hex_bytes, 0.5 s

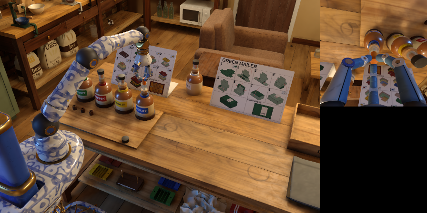R -89 854 1397, 0 100 0, -68 0 73, 13, tips 0 -13 146, 13 7 146, -14 8 146. Base. Camera 1118, 0 60 80, 100 0 0

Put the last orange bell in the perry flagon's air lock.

7F88018E1800800800FF9800800800800800800800800800800800800
